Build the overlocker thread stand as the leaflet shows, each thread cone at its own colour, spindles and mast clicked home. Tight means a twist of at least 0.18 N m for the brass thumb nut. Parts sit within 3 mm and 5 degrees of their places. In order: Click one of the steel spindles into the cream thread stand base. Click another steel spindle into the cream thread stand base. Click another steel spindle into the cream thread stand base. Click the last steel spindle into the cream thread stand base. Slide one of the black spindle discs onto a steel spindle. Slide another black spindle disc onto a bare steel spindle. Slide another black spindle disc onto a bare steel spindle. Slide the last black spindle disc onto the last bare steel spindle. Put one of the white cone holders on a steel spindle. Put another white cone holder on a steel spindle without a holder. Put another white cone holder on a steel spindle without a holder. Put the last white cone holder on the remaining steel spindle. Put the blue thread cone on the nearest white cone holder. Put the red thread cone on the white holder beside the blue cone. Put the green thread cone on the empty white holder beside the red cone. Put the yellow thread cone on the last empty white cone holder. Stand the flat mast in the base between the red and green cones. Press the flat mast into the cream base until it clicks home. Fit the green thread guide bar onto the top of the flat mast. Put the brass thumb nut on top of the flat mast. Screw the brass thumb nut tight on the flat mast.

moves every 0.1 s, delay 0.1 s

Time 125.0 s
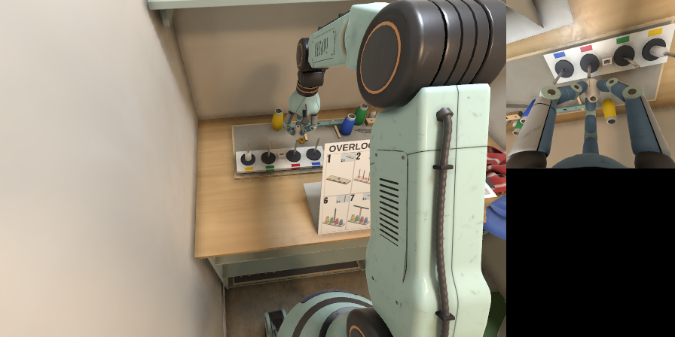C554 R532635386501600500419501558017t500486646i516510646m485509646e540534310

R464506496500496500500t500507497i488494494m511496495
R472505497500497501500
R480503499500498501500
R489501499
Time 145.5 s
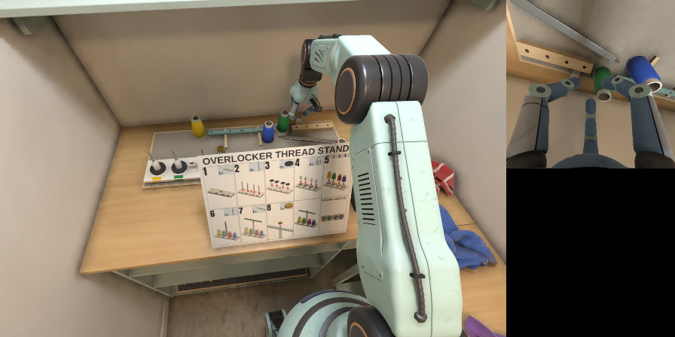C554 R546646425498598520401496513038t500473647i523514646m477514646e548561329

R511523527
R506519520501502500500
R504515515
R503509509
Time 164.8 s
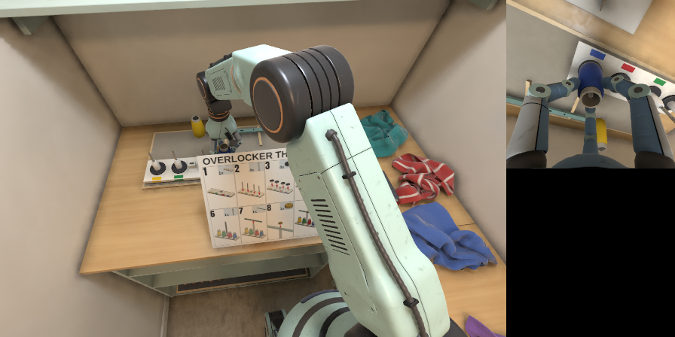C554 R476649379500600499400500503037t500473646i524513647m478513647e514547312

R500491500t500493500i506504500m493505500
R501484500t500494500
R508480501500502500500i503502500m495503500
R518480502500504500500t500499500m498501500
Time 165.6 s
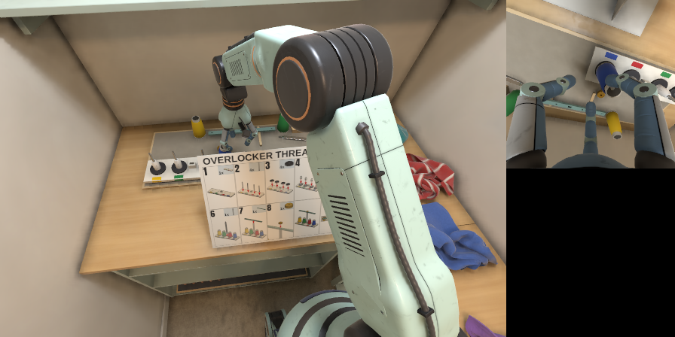C554 R492640380499600500401499516052t500466646i530517647m470517647e525538310

R549503506500514500500
R549502506500515499500
R549501506500516499500
R551500506500516500500
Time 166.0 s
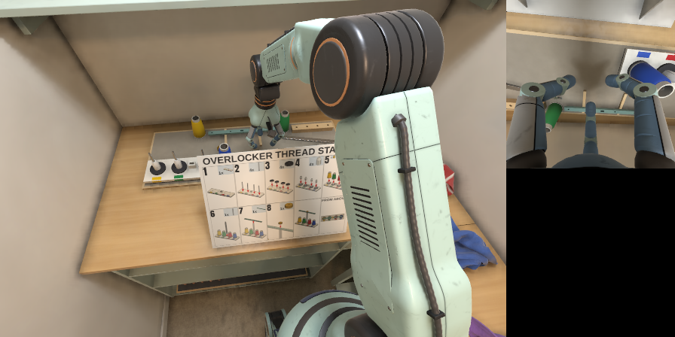C554 R514641383499600500408499538052t500466646i530517647m470517647e535535311

R550500506500516500500
R549500506500516499500
R550500506500516499500
R550501506500516499500
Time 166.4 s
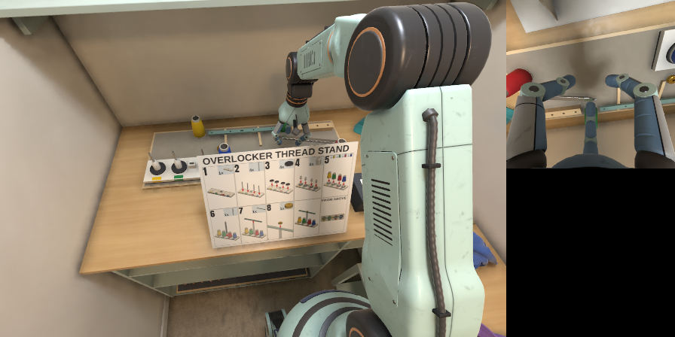C554 R536641385499600500420499560052t500466646i530517647m470517647e545535311

R549502506500515499500
R549502507500515500500
R550502507500514500500
R549503506500513499500
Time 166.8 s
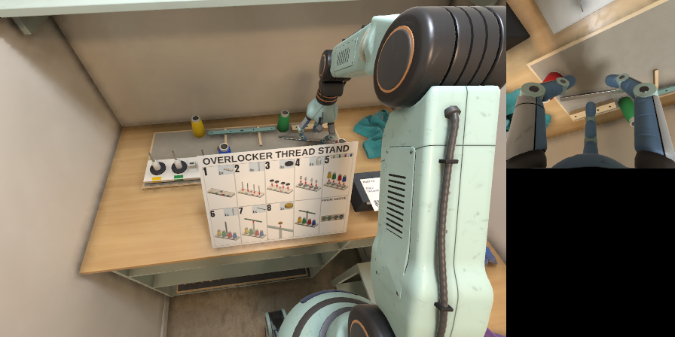C554 R558642388499600500436499577052t500466646i530517647m470517647e555537313

R543503505500511499500
R535502504501508499500
R527502503500506499500
R520501502500504500500
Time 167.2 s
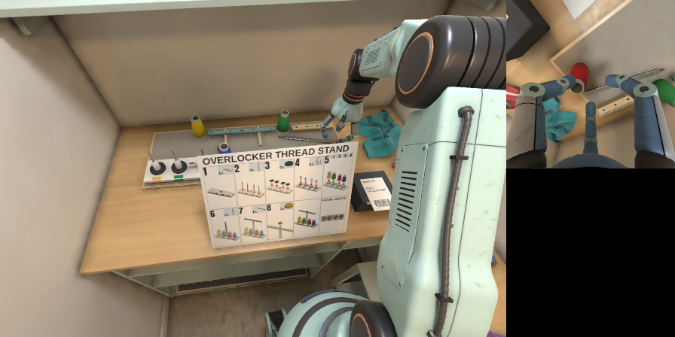C554 R576643390500600501448499586052t500466646i530517647m470517647e562540315

R511501502
R505500501
R502500500500501499500
hold
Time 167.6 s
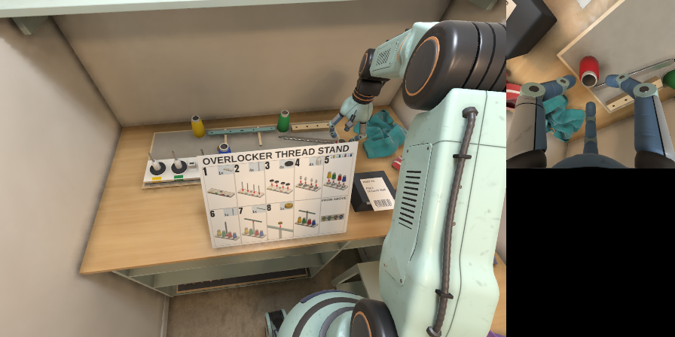C554 R581643390499600500451499587052t500466646i530517647m470517647e564540316

R499500500500500500500
hold
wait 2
R500505499
R500512498
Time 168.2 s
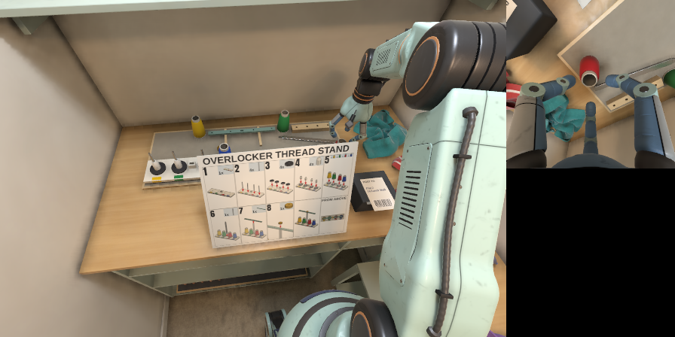C554 R580643390500600501451499587052t500466646i530517647m470517647e564541316

R500519498
R500523498
R500521499
R500517500
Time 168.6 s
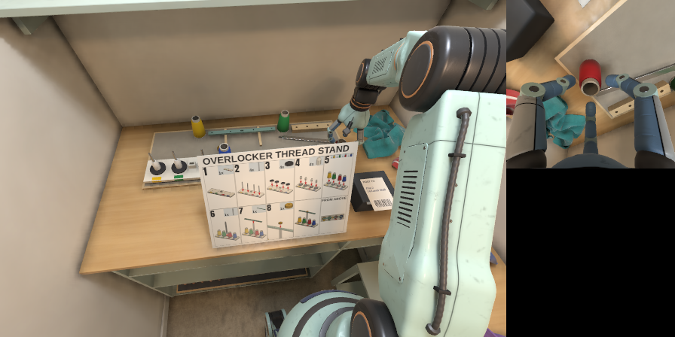C554 R580652389500600500451499587052t500466646i530517647m470517647e564544318

R500510500500500499500
R500506500
hold
hold
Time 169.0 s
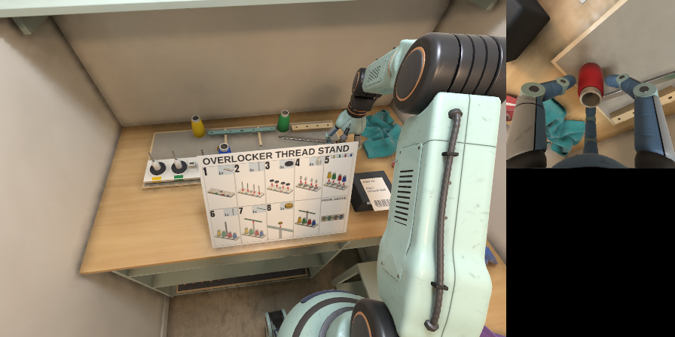C554 R581656389500600500451500587052t500466646i530517647m470517647e564545319

hold
Rt500505500i495497500m505497500
hold
Rt500505500m505497500
Rt500505500i495497500m505497500
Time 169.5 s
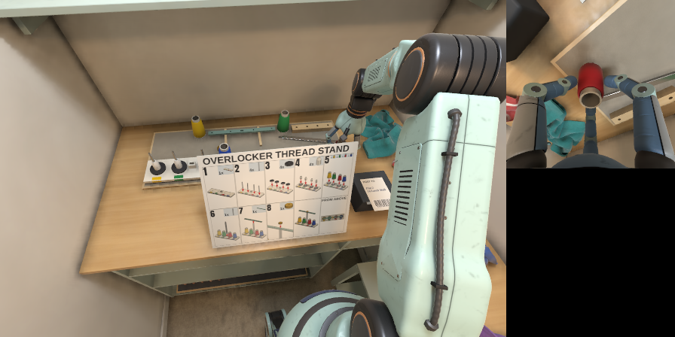C554 R581656389500600500451500587043t500470646i526515647m474515647e564545319

Rt500505500i495497500m505497500
Rt500505500i495497500m505497500
Rt500502499i497498498m503498498
Rt500506498i492495496m509495496
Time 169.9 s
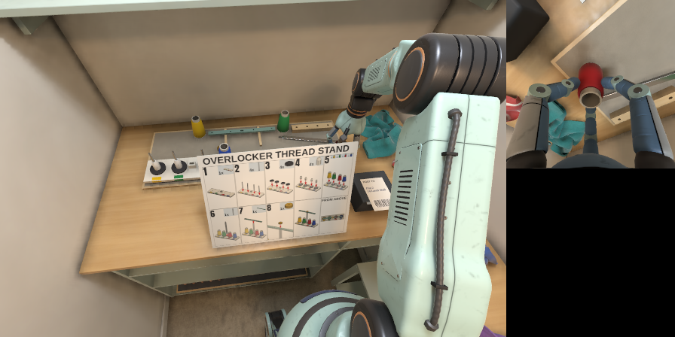C554 R581656390500600500451500587037t500474647i523513648m477513648e564545319

Rt500510496i486492493m513492493
Rt500511496i485492494m514492494
hold
Ri486493494
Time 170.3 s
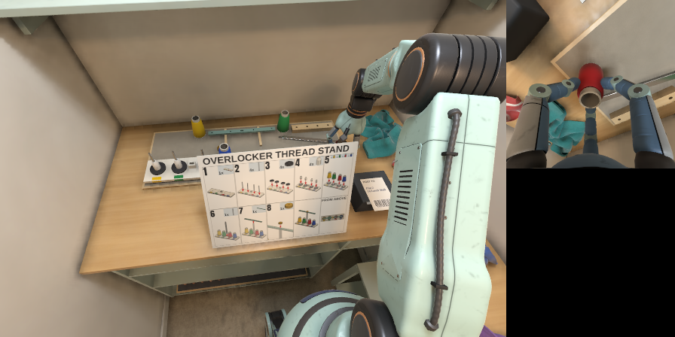C554 R581656389500600500451500587035t500474646i522512646m478513646e564545319

hold
Rm513492494
hold
R499497500
R499492500
R496484499500499500500
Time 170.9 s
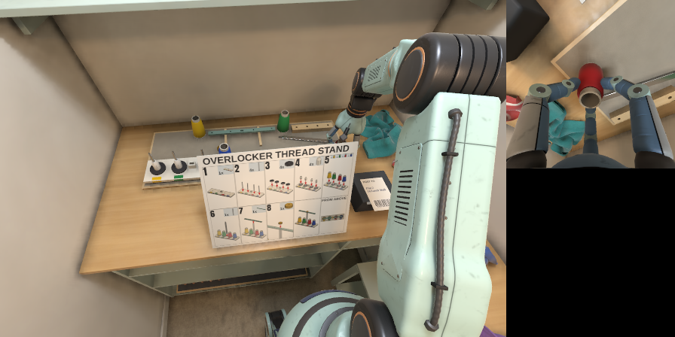C554 R580654389500600500451500587035t500474646i522512646m478512646e564545319

R490476498500497500500
R480469498500496500500
R469466497500495500500
R461467496500493500500
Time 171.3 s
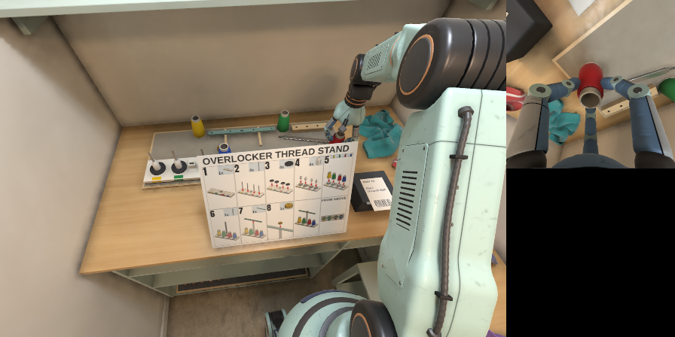C554 R572642389501600501446500584035t500474646i522512646m478512646e559537314

R457467495499493500500
R456467495499493501500
R457469495500492501500
R456472495500492500500
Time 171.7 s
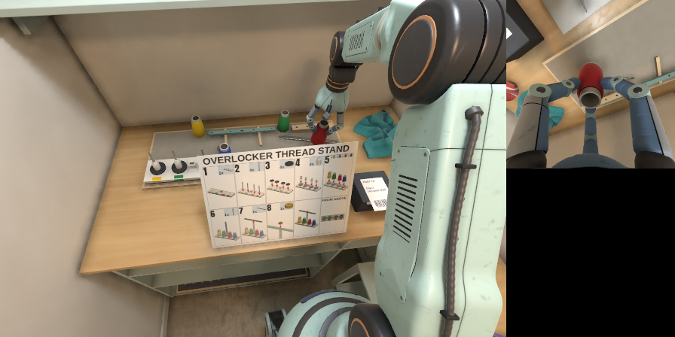C554 R553628386500600501437500578035t500474646i522512646m478512646e550530307

R453477495500492500500
R450485494499491501500
R448493494499491501500
R446498494500491500500
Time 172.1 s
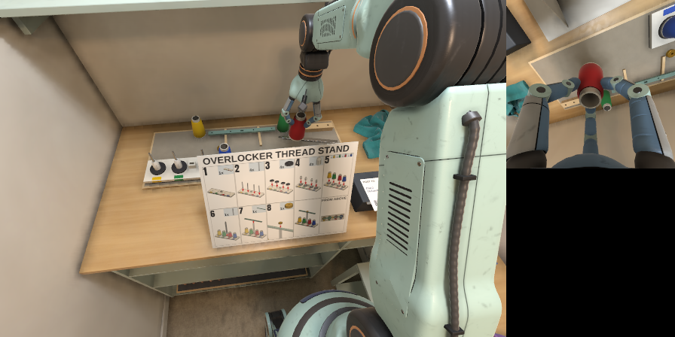C554 R531621384500600500427500569035t500474646i522512646m478512646e542528304

R446499494500491500500
R446500494500491501500
R448500494500492501500
R447500494500492500500
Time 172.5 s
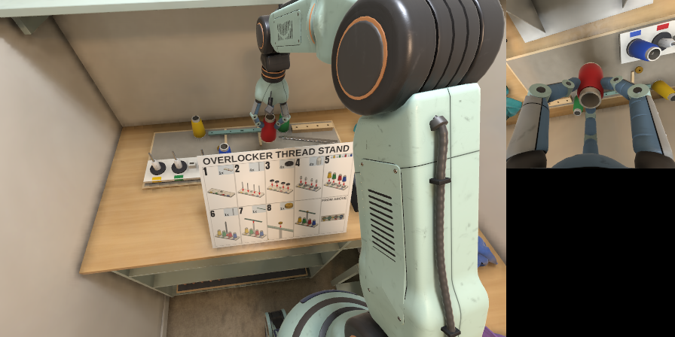C554 R507620382500600500419500558035t500474646i522512646m478512646e532530304

R446500494500491500500
R447501494500492501500
R447500493500493501500
R447500493500493501500
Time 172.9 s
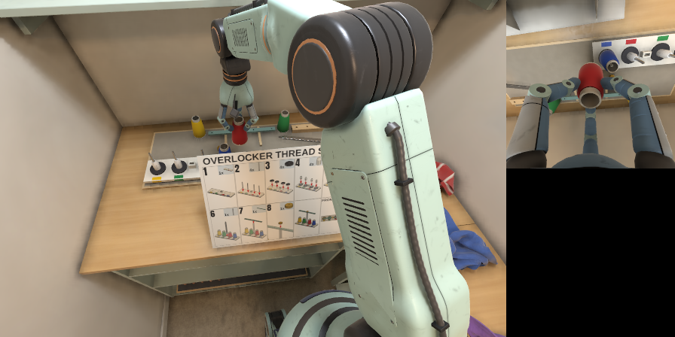C554 R484620379501600500412500548035t500474646i522512646m478512646e521535305

R448501494500493500500
R453502495500494500500
R460504495500495501500
R470508496500496501500
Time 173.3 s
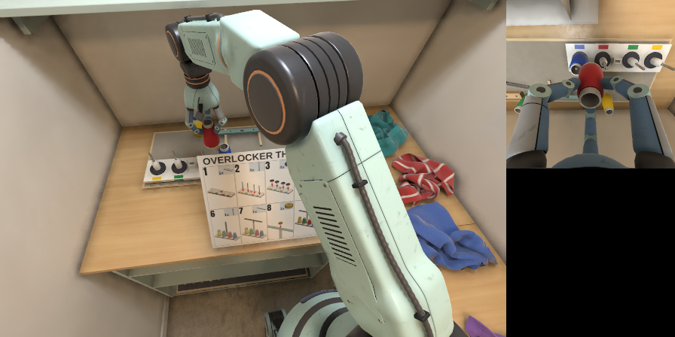C554 R463621377501600500408501540035t500474646i522512646m478512646e510542306

R481511498
R490510499500499501500
R497506500
R500502500
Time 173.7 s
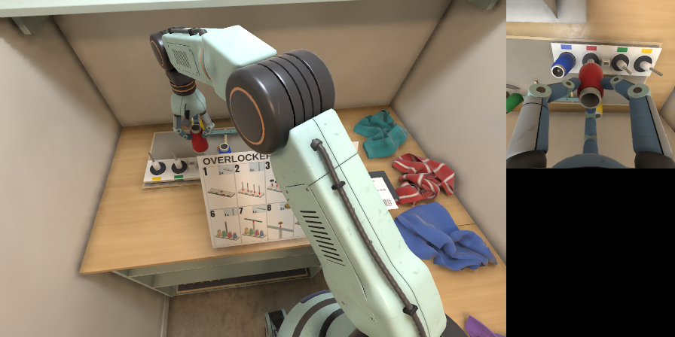C554 R457625376500600500407500538035t500474646i522512646m478512646e507546307

hold
R500500500
Rt500511495
hold
hold
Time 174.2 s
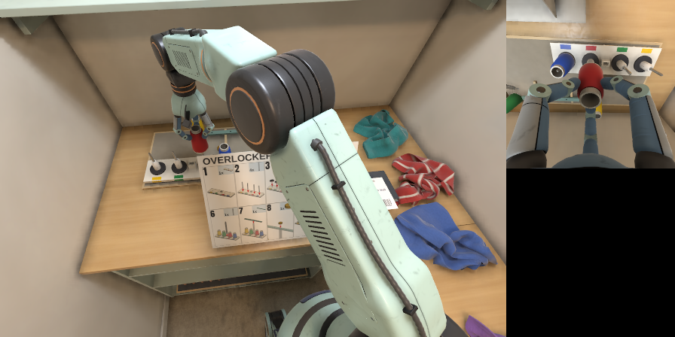C554 R457626376500600500407500538035t500475646i522513646m478513646e507546307

R500502502500499499500
R499505503500499498500
R499510502
R500515500
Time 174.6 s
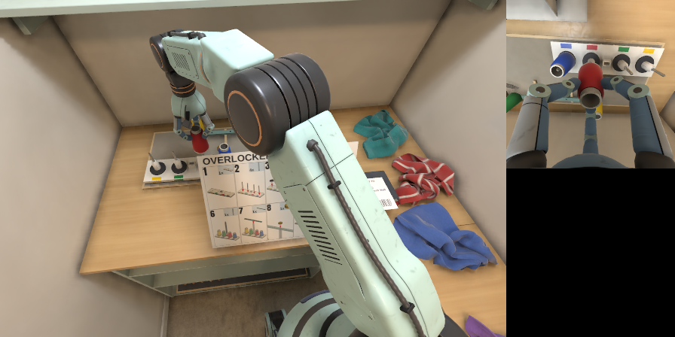C554 R457628377502600500407501537035t500475646i522513646m478513646e506548308

R501515500
R501515500
R500519500
R500525500
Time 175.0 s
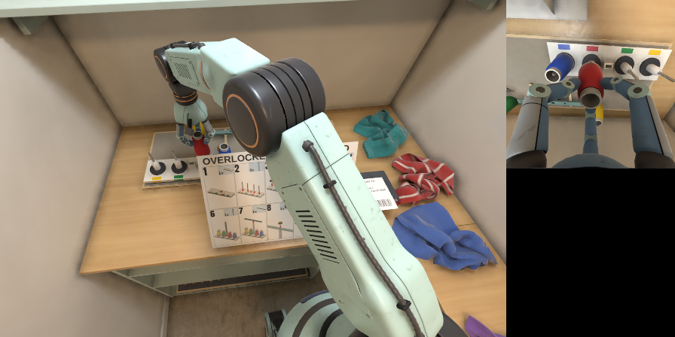C554 R457635377502600500407501537035t500475646i522513646m478513646e505550309

R500527500
R500526500
R500522500
R500516500
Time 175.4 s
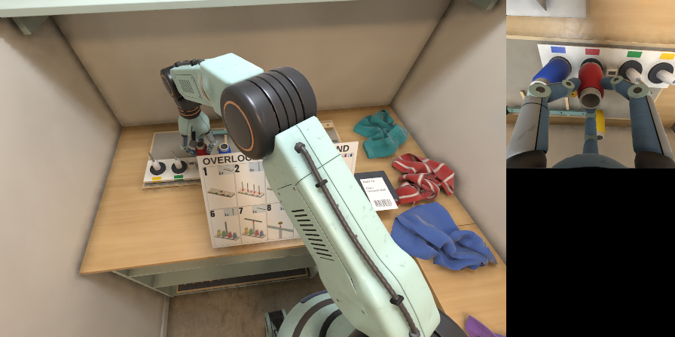C554 R457647377502600500407501537035t500475646i522513646m478513646e504554311

R500509500
R500504500
R500502500
hold
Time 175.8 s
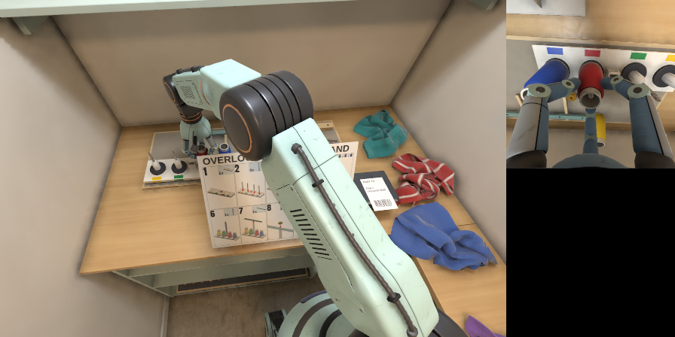C554 R457649377501600500407501537035t500475646i522512646m478513646e503555312

hold
R500500500t500506498i493496498m506496498
Rt500501500i500500501m501500500
R500499500t500498500i502501500m498501500
R499498500t500496500i503502500m497502500
R499492500t500493500i506504500m493504500
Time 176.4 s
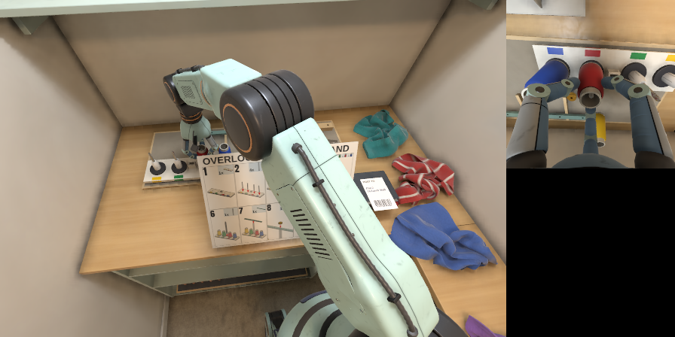C554 R457649377501600500407501537039t500472646i524514647m476514647e503555312

R501483501t500493500i506504500
R505474503t500496500i504502500m496502500
R510471507501501500500
R522479516502501500500
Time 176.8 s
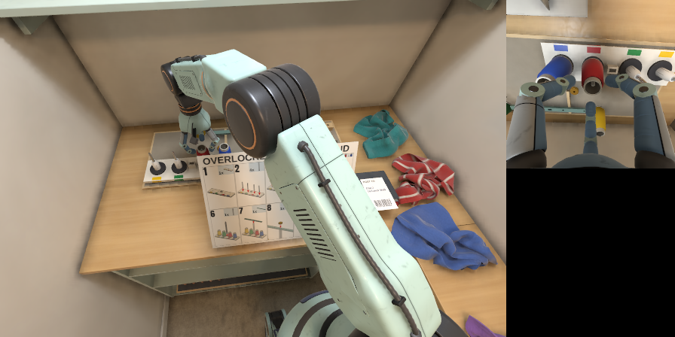C554 R459639379501600501407501537052t500466646i529517647m471517647e506551311

R535491524502500500500
R541499529503500501500
R542503529503501501500
R541504529503501500500
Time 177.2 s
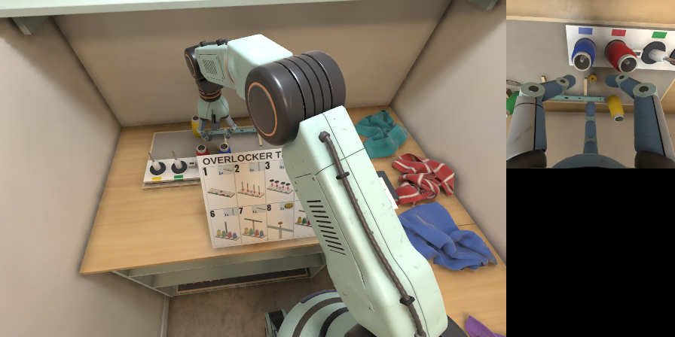C554 R476637390500600505408498538052t500466646i529517647m471517647e514549314

R541505529504501500500
R540505529504501501500
R541505528504501501500
R541505528504500500500
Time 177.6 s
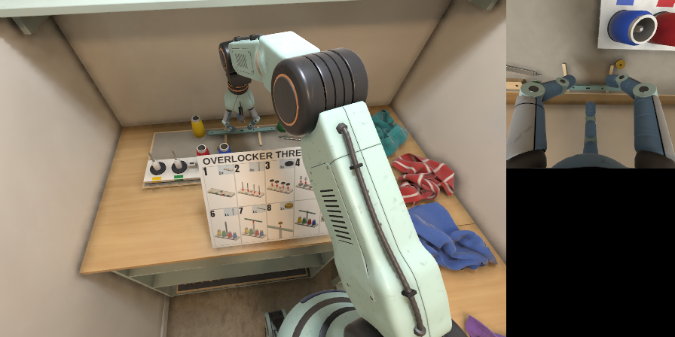C554 R494639403499599510408495539052t500466646i529517647m471517647e523551319

R542505529504500500500
R541504529505501500500
R540504528504501501500
R540504528504501501500
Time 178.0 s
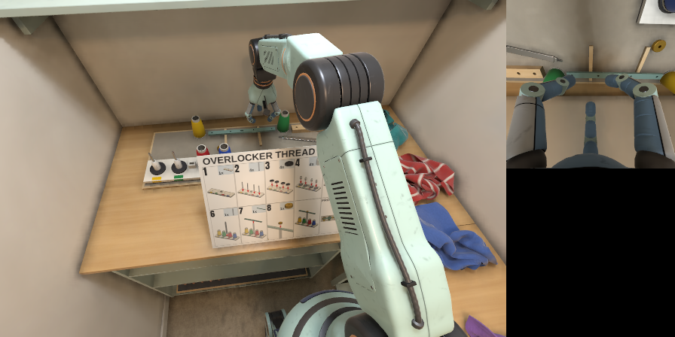C554 R512641415499599516408493539052t500466646i529517647m471517647e532555325

R541505528504501500500
R535504525503500500500
R530504521502500500500
R523503516
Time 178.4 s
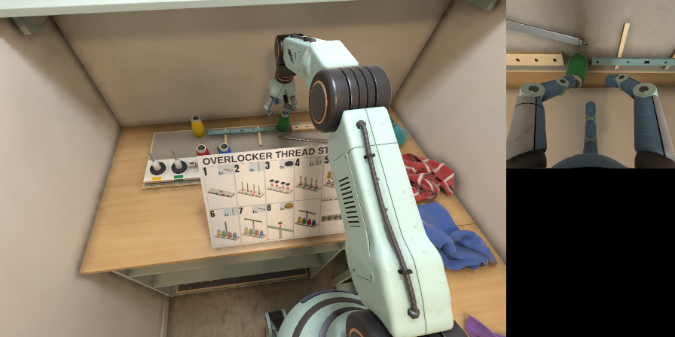C554 R528643426498598519409491540052t500466646i529517647m471517647e539563330

R517502512502501500500
R509501507
R504500503
hold
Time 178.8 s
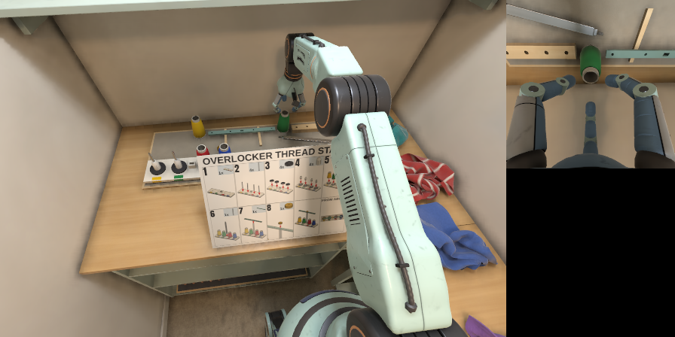C554 R533643430498598521409490540052t500466646i529517647m471517647e541567332

R500500500
hold
hold
R500505499
R500511497
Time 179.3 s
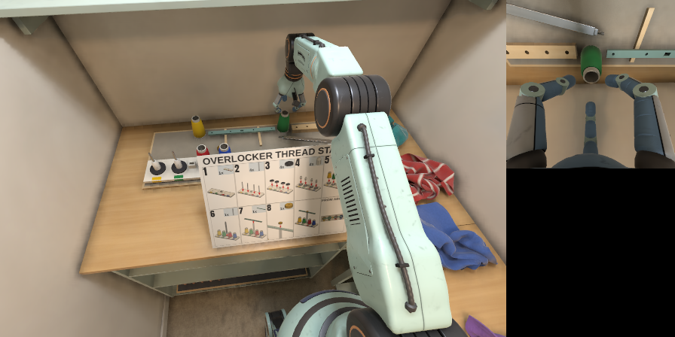C554 R533644430499598521409490540052t500466646i529517647m471517647e541567332

R500519497
R500522498
R500522499
R500516500
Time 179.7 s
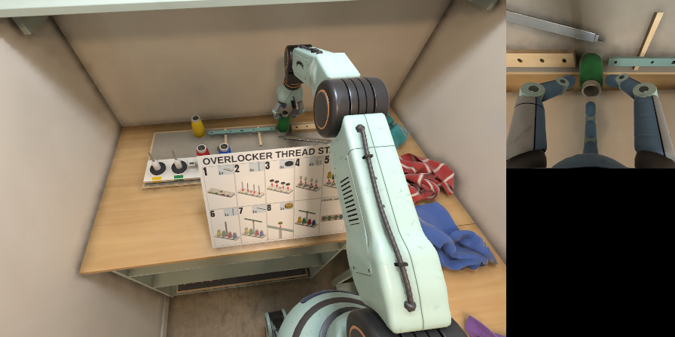C554 R533652429498598521409490540052t500466646i529517647m471517647e541569332

R500511500
R500506499
R500502499500500501500
hold
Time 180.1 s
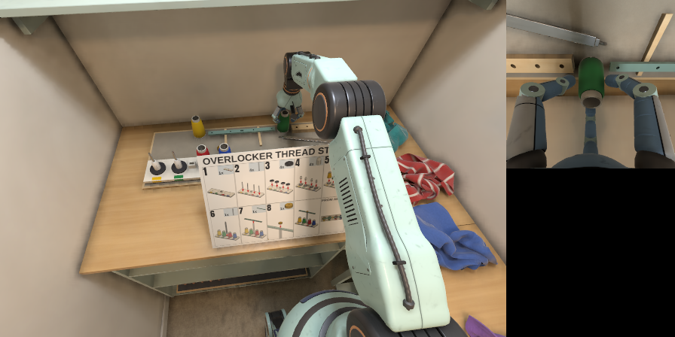C554 R533656428498598521409489540052t500466646i529517647m471517647e541570333

R500500501
hold
hold
Rt500504501i495497500m505497500
hold
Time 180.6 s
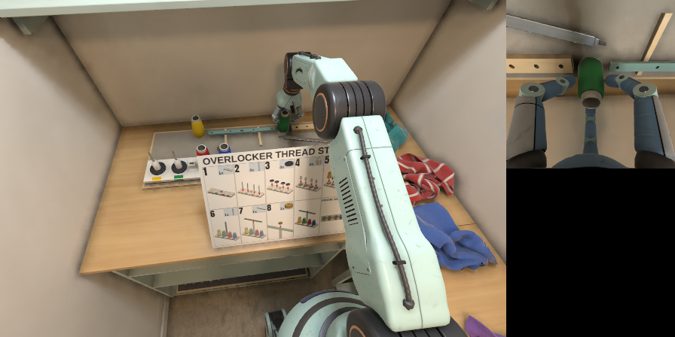C554 R533656429498598521409489540052t500466646i529517647m471517647e542570333

Rt500505500i495497500
Rt500506500i495497500m505497500
Rt500506500i495497500m505497500
Rt500503500i497499500m505497500
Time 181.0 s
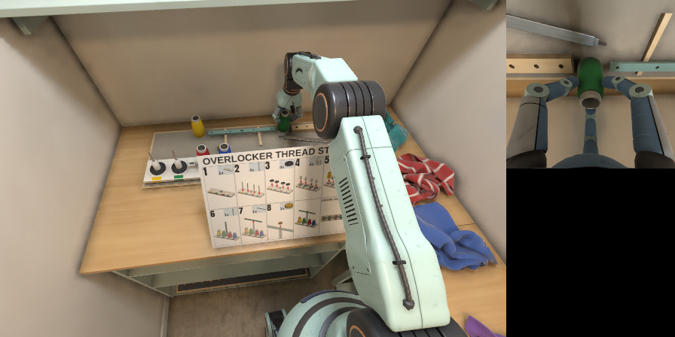C554 R533656429498598521409489540039t500472647i524513647m476514647e542570333

Rt500503498i495497498m504498498
Rt500507496i490494495m509495495
Rt500512495i485491493m514492493
hold
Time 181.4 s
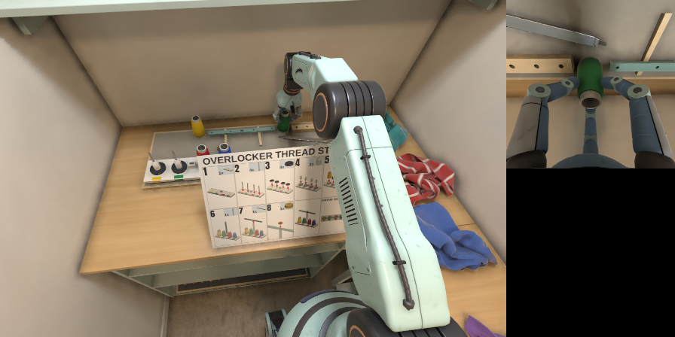C554 R533656429498598521409489540036t500473646i522513647m478513646e542570333

hold
hold
R500494500
R500487499
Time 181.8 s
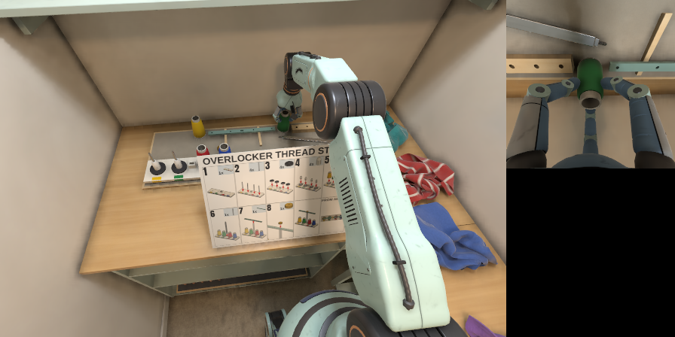C554 R533656429498598521409489540035t500474646i522513647m478512646e542570333

R497477496
R494470491
R489461484
R482456477
